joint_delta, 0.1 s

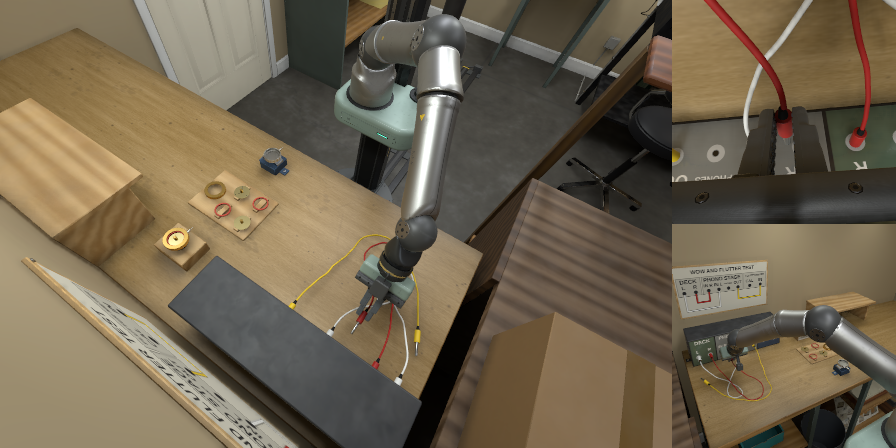R joints -46 54 -17 73 -17 28 54, 688 371 69, 58 -2 -82, 3 100 0, 12. Torso joints 504. Base. Camera 895 378 742, -45 -24 -86, -55 83 6

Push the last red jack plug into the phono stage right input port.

R514526516458502509481488 B500500500
